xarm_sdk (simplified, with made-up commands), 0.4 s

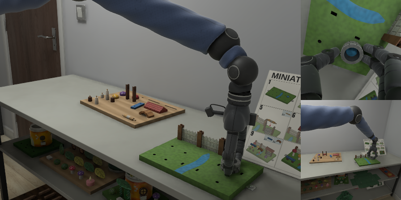R 237 -1218 42, 0 2 -100, 100 9 0, 55, tips 0 -39 177, 15 39 178, -15 38 178. Base. Camera -589 -1388 475, 85 44 -30, 47 -88 2
arm.set_servo_cartesian([236.8, -1217.5, 41.8, 179.9, -1.1, 95.3])
arm.set_gripper_position(309)
arm.move_thumb(0.0, -39.2, 176.5)
arm.move_index(15.2, 39.0, 178.2)
arm.move_middle(-15.2, 38.2, 177.6)
base.move(0.0, 0.0, 0.0)

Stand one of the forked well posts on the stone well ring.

arm.set_servo_cartesian([237.2, -1216.2, 43.1, 179.9, -1.1, 95.3])
arm.set_gripper_position(332)
arm.move_thumb(0.0, -41.7, 176.5)
arm.move_index(15.2, 41.0, 178.2)
arm.move_middle(-15.2, 40.7, 177.6)
